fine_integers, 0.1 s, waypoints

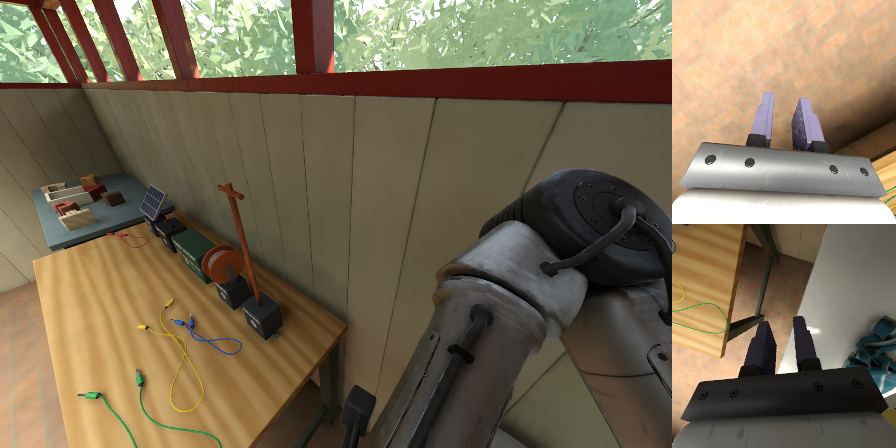R 295 -30 337, 43 -20 -88, -44 -90 0, 23. L 180 694 143, 4 39 -92, 99 -10 0, 23. Base. Head -15 32. Camera 247 -23 716, 82 -22 -52, -25 -97 0
29550,-3006,33748,28711,-6620,7283,2283,18006,69375,14262,-21078,-19022,-4267,2323,0,0,0,-2571,5509

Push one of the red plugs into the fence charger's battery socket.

29567,-3002,33759,28770,-6472,7173,2283,18074,69343,14215,-21089,-18994,-4269,2323,10507,8085,-1625,-2570,5509
